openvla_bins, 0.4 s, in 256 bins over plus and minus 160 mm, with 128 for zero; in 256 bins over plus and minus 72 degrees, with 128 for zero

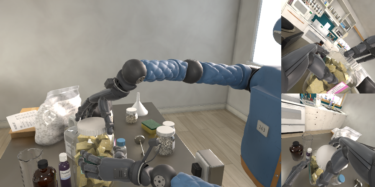R -147 101 765, -19 97 11, -78 -22 59, 96, tips 17 -22 117, 30 116 118, 6 116 119, -19 115 116. L -124 185 747, -48 -17 86, 88 -11 47, 91, tips 17 5 124, 28 -100 125, 6 -106 125, -17 -98 121. Camera 559, 1 -95 -32

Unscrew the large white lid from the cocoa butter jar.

128 129 128 128 130 128 255 128 128 128 128 128 128 128 128 128 128 128 128 128 128 128 128 128 128 235 128 128 128 128 128 128 128 128 128 128 128 128
